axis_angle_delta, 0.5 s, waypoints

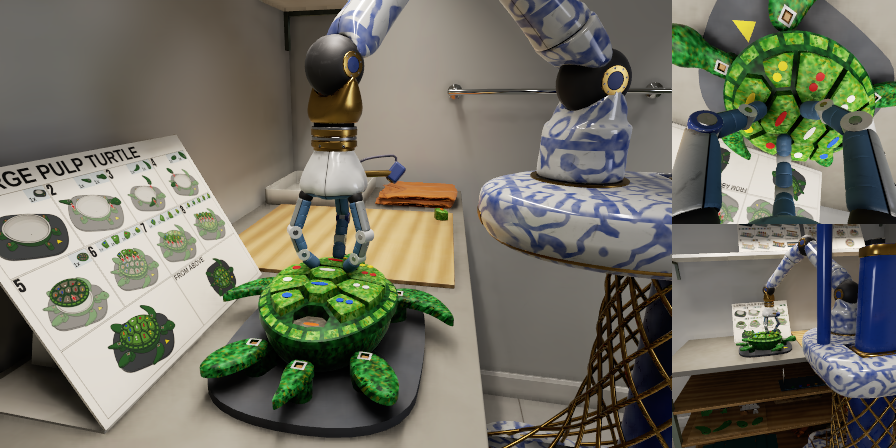R 440 315 920, 0 4 -100, 1 100 4, 40, tips 0 -29 146, 24 14 146, -24 14 146. Base. Camera 301 887 1149, 22 -93 -29, -97 -23 -1

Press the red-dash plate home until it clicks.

position: 0.0 0.0 1.0; rotation: -0.63 0.78 -0.06 0.7; gripper: 4.5; thumb: 0.0 -0.1 0.0; index: 0.2 0.1 0.0; middle: -0.2 0.1 0.0
